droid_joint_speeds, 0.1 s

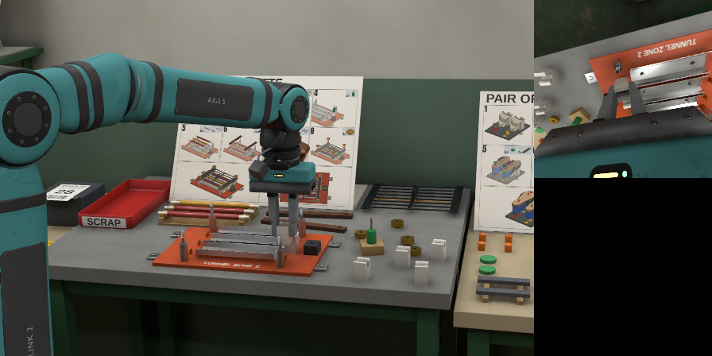R joints 7 -1 105 0 76 -25, 634 -68 69, 0 0 -100, -31 95 0, 21. Camera -598 -880 598, 79 54 -28, 55 -83 -4

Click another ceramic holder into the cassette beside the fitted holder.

[0.00, 0.02, 0.06, 0.00, -0.08, 0.00, 1.00]
